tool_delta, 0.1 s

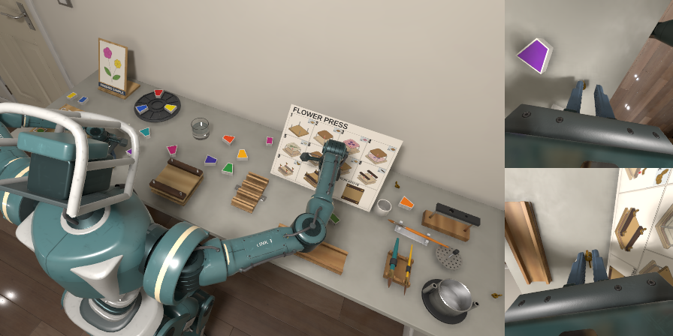R 288 930 652, 1 100 0, 20 0 98, 14. L -523 1001 800, -1 100 0, -30 -1 -95, 22. Base. Camera 1046, 3 78 62, 100 -4 0

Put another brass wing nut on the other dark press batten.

R500500500500500500486 L493495504500500499500 B500500500
